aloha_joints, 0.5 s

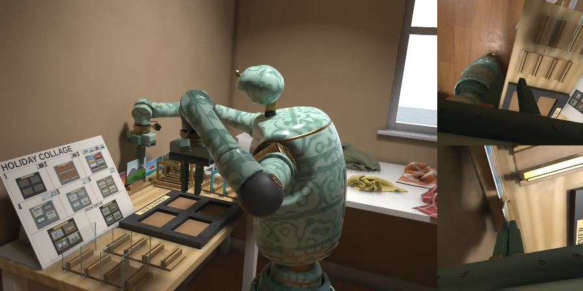R joints 113 32 -94 74 -122 110 -66, 640 -216 116, 4 -1 -100, -95 31 -4, 1. L joints 157 88 -102 133 -128 157 57, 325 371 236, 1 0 -100, 96 -29 0, 26. Torso joints 184. Base. Camera 151 1371 605, 11 -96 -24, -99 -12 6
[2.733, 1.542, -1.777, 2.327, -2.241, 2.734, 1.002, 0.23, 1.976, 0.562, -1.636, 1.288, -2.121, 1.922, -1.156, 0.01, 0.184, 0.000, 0.000, 0.000]

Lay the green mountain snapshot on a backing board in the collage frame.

[2.732, 1.542, -1.778, 2.327, -2.241, 2.734, 1.002, 0.23, 2.008, 0.557, -1.602, 1.544, -2.048, 2.054, -0.968, 0.00, 0.184, 0.000, 0.000, 0.000]
